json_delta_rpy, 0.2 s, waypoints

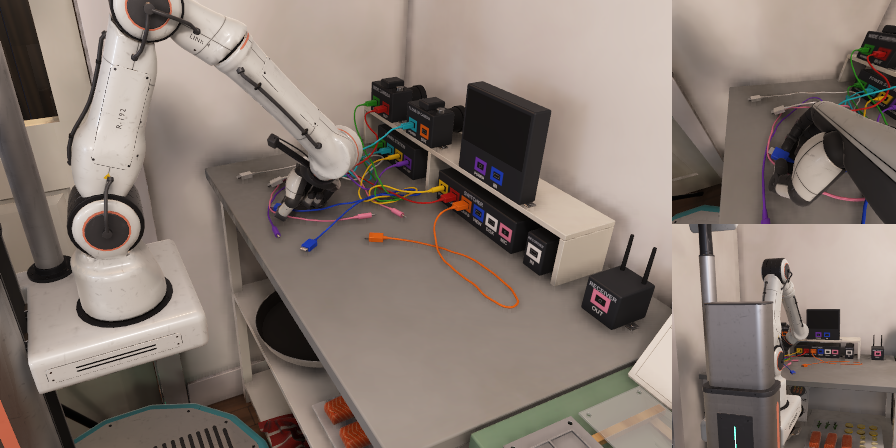R 433 161 859, -41 28 -87, 57 82 0, 6, tips 27 44 153, 26 81 156, 9 61 100, -14 57 90, -30 56 80. Base. Camera 55 -946 1504, 36 78 -51, 91 -42 -1

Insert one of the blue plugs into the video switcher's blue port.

{"arm": {"position": {"x": 0.4, "y": 0.7, "z": 9.6}, "rotation": {"roll": 0.0, "pitch": -0.1, "yaw": -0.3}, "grip": 0.00, "thumb": {"thumb_x": -0.7, "thumb_y": 13.0, "thumb_z": -3.4}, "index": {"index_x": 1.8, "index_y": -10.5, "index_z": -5.1}, "middle": {"middle_x": 0.0, "middle_y": 0.4, "middle_z": -3.8}, "ring": {"ring_x": 0.0, "ring_y": 0.5, "ring_z": -4.1}, "little": {"little_x": 0.7, "little_y": 1.0, "little_z": -2.9}}, "base": {"forward": 0.0, "left": -0.6, "turn_left": 0.0}}
